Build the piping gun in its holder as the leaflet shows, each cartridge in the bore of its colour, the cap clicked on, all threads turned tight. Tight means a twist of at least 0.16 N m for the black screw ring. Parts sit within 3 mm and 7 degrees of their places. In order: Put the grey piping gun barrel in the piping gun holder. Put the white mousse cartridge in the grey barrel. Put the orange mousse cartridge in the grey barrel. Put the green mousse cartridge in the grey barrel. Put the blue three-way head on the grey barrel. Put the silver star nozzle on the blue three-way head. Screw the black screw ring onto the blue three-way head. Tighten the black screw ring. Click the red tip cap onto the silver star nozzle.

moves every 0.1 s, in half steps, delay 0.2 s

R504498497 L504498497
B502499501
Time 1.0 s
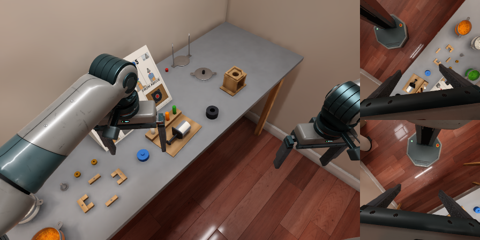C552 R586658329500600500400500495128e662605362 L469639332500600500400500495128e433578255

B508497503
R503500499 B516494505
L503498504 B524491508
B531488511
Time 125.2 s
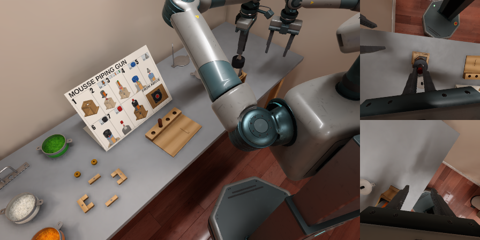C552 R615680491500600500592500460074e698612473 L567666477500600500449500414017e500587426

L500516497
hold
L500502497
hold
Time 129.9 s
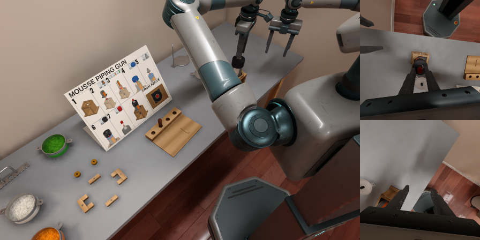C552 R615680491500600500592500460074e698612473 L567669477499600500450499414030e500589427

L498498499501500498482
hold
hold
hold
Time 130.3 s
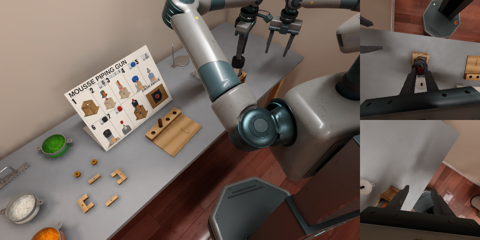C552 R615680491500600500592500460074e698612473 L567669477500600500450500414017e499589427

hold
L500494497
L500492497
L500490497
hold
L500494497500500500500
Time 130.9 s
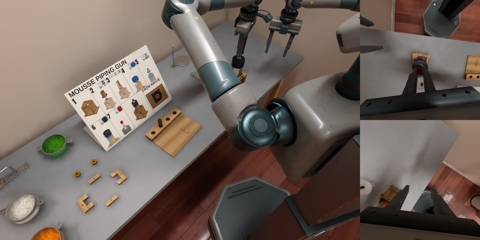C552 R615680491500600500592500460074e698612473 L567669477500600500450500414017e499589427

hold
hold
L500502497
L500506497e503502503
hold
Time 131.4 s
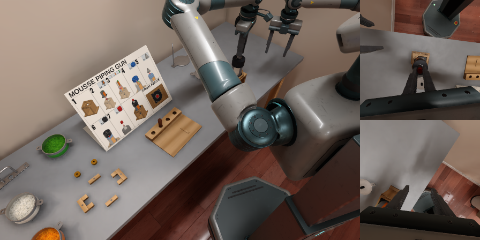C552 R615680491500600500592500460074e698612473 L567668477500600500450500414017e499589427

L500502497500500500517
hold
hold
hold
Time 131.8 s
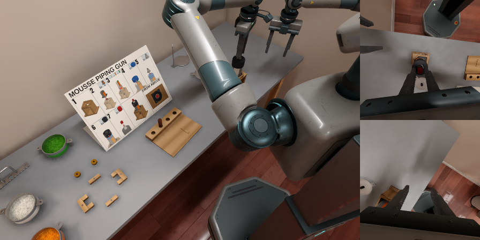C552 R615680491500600500592500460074e698612473 L567669477500600500450500414034e500588427

L497496497
L498482496
L497462497500500500504
L489436494
L475418490500500500510
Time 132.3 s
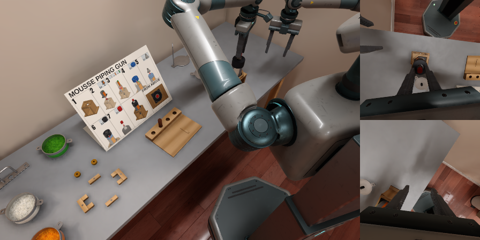C552 R615680491500600500592500460074e698612473 L567668477500600500450500414036e500588427

L453410482
L431410477500500500508e455464451
L421416474
L419422473500500500504
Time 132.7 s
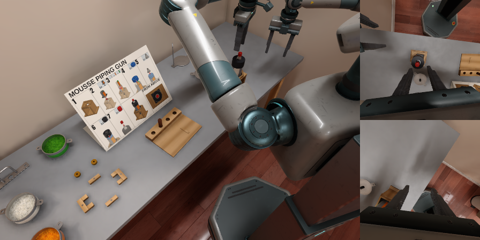C552 R615680491500600500592500460074e698612473 L563656476500600500450500414056e498583423

L432438476
L448452481
L469472488
L485484493
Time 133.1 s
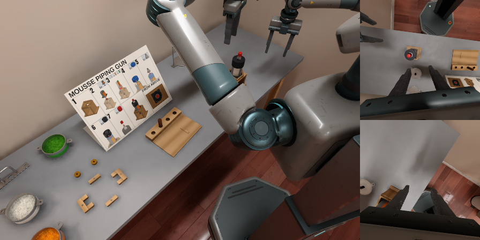C552 R615680491500600500592500460074e698612473 L551645472500600500450500414060e489578414

hold
hold
hold
hold
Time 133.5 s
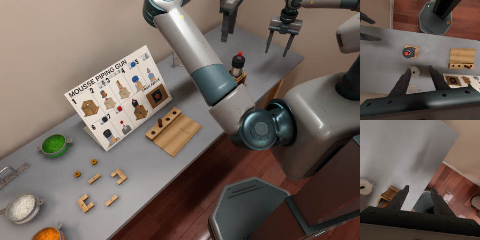C552 R615680491500600500592500460074e698612473 L548642471500600500450500414060e487577412

hold
hold
hold
hold
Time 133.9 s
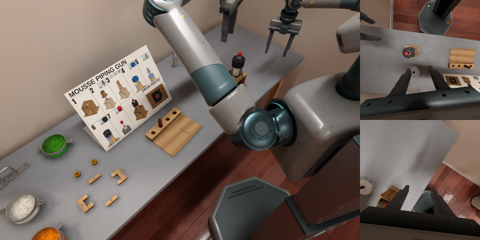C552 R615680491500600500592500460074e698612473 L548642471500600500450500414060e487577412

hold
hold
hold
hold
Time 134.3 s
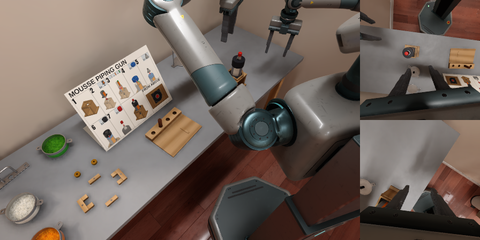C552 R615680491500600500592500460074e698612473 L548642471500600500450500414060e487577412

done
